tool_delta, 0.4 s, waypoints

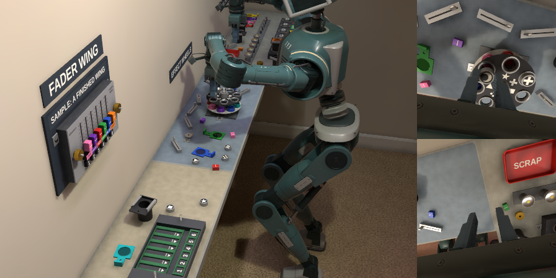R 120 867 2257, 1 100 0, 23 0 97, 32. L 18 925 1842, 0 100 0, 24 0 97, 24. Base. Camera 1885, 0 53 85, 100 0 0

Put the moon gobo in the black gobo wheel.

R500500500 L501500515499499500491 B500500500
